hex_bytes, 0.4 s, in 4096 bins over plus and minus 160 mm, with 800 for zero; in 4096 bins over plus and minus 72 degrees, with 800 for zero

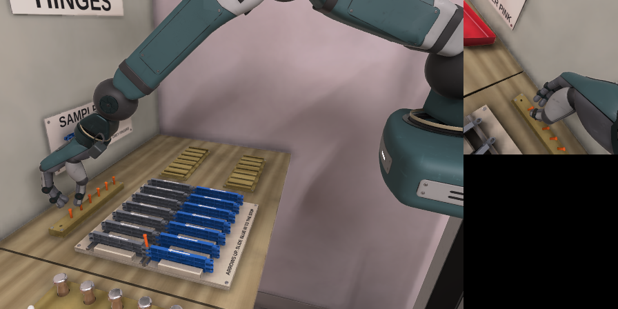R -314 354 532, 1 100 0, -100 1 2, 15, tips 15 32 124, 24 62 125, 7 62 125. Base. Camera 414, 2 41 91, 100 -4 0

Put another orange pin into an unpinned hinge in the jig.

7FB805864800800800D78800800800800800800800800800800800800
